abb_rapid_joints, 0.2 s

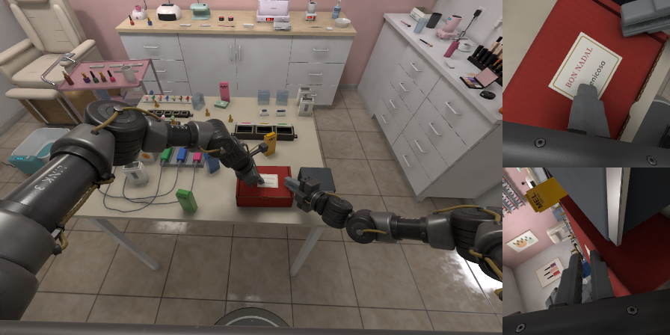R joints 49 37 -105 90 30 -14 -15, 590 -124 91, 75 59 -31, -39 0 -92, 11. L joints 80 6 -117 69 -32 3 -97, 594 -24 89, 14 -45 -88, -96 -29 -1, 0. Torso joints 892. Base. Camera 124 3 742, 63 1 -77, 2 -100 0
T_ROB_R: MoveAbsJ [48.9,37.3,-104.7,89.7,29.8,-14.5,-14.5], vmax, fine, tool0;
T_ROB_R: g_MoveTo 10.7;
T_ROB_L: MoveAbsJ [79.7,6.2,-117.0,69.4,-32.3,3.1,-96.8], vmax, fine, tool0;
T_ROB_L: g_MoveTo 0.0;
Set_torso [891.9];
Set_base [0.0,0.0,0.0];

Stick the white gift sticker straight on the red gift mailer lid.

T_ROB_R: MoveAbsJ [48.9,37.1,-104.8,88.9,29.0,-14.4,-13.9], vmax, fine, tool0;
T_ROB_R: g_MoveTo 12.0;
T_ROB_L: MoveAbsJ [79.1,3.6,-116.6,68.1,-32.9,2.8,-95.8], vmax, fine, tool0;
T_ROB_L: g_MoveTo 0.3;
